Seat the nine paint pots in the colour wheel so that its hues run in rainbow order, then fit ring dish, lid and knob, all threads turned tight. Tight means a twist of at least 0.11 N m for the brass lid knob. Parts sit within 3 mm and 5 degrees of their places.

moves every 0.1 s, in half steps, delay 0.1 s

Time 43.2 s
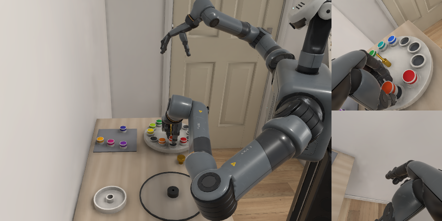C527 R517590558501600500405501531096t517487622i529606624m506607625r482607621e618578584 L516654481501600500521500402021t517471623i525434625m506435624r486458556e534618370

L505508497505500497500
L504508499
L502508500
L500508500
L500508500
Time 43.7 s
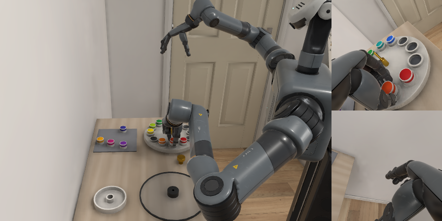C527 R517590558501600500405501531096t517487622i529606624m506607625r482607621e618578584 L517656481502600503521502402021t517471623i525434625m506435624r486458556e536619368

L500508500
L500506500
hold
hold
L500502500t500496499i500503499m500502499
Lt500499500i500499500m500500501
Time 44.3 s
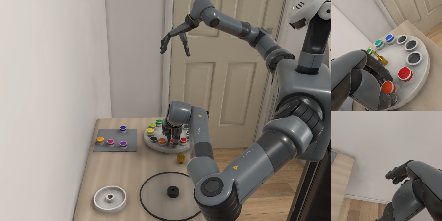C527 R517590558501600500405501531096t517487622i529606623m506607625r482607621e618578584 L517657481502600503521502402021t517471623i525434625m506435624r486458556e536620368

Lt500501500m500499500
L500498500t500501500i500498500m500498500
L500486500t500502500i500498500m500497500
L496470501t500502500i500497500m500496500
L476460501t500505500i500495500m500494500r500501504
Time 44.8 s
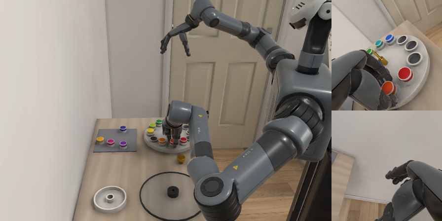C527 R517590558501600500405501531096t517487622i529606624m506607625r482607621e618578584 L517656481502600503521502402025t517474623i525432625m506433624r486458556e536620368

L449458503498498500500r500501505
L421468504r500501505
L403480506t500502500r500501506
L397488505498498502500r500501505
L397494505
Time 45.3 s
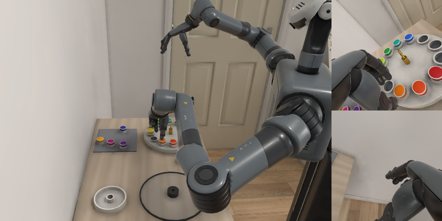C527 R517590558501600500405501531096t517487622i529606624m506607625r482607621e618578584 L501648482502600502522502402035t517479623i526427625m506427624r487459562e530614373

L399498507498498500500r500500502
L397504507498498500500
L397510507498498502500
L399514507
L409520505498498502500
